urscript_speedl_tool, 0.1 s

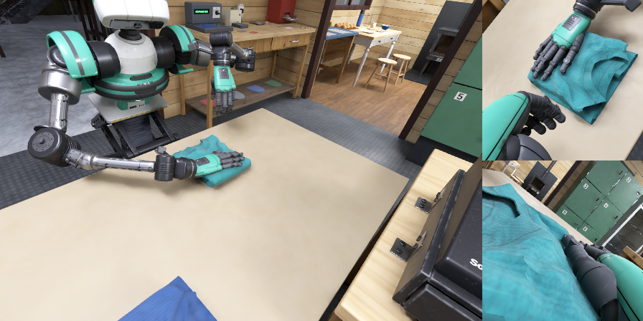R -28 558 636, 39 88 28, 70 -48 52, 29, tips 55 104 74, 26 141 100, 4 153 102, -17 145 98, -40 123 85. L -59 396 858, -15 97 20, -35 -24 91, 75, tips 15 -2 124, 21 -92 125, 4 -92 125, -13 -92 122, -28 -94 108. Base. Camera 1331, 6 61 79, 100 -9 0

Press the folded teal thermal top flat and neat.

speedl(in_tool([0.000, -0.004, 0.008, 0.00, 0.00, 0.00]), a=5) # right
rq_move(179) # right
set_thumb([0.000, 0.000, 0.000]) # right
set_index([0.000, 0.000, 0.000]) # right
set_middle([0.000, 0.000, 0.000]) # right
set_ring([0.000, 0.000, 0.000]) # right
set_little([0.000, 0.000, 0.000]) # right
speedl(in_tool([0.000, 0.000, 0.000, 0.00, 0.00, 0.00]), a=5) # left
rq_move(57) # left
set_thumb([0.000, 0.000, 0.000]) # left
set_index([0.000, 0.000, 0.000]) # left
set_middle([0.000, 0.000, 0.000]) # left
set_ring([0.000, 0.000, 0.000]) # left
set_little([0.000, 0.000, 0.000]) # left
set_base([0.000, 0.000, 0.00])
